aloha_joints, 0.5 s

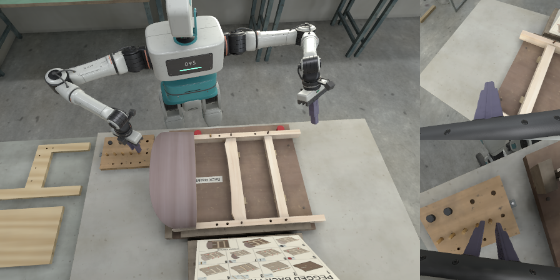R joints 110 77 -117 127 -91 82 -92, 342 -331 881, 0 0 -100, 64 77 0, 26. L joints 120 81 -101 110 -103 89 53, 483 476 1060, 45 22 -87, 45 -89 1, 0. Torso joints 339. Base. Camera 924 -89 1911, -47 11 -88, 23 97 0
[2.100, 1.419, -1.755, 1.920, -1.804, 1.553, 0.933, 0.00, 1.917, 1.352, -2.037, 2.219, -1.588, 1.430, -1.598, 0.20, 0.339, 0.000, 0.000, 0.000]

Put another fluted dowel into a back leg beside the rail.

[2.103, 1.417, -1.753, 1.917, -1.802, 1.556, 0.932, 0.00, 1.919, 1.347, -2.079, 2.219, -1.615, 1.394, -1.600, 0.20, 0.338, 0.000, 0.000, 0.000]
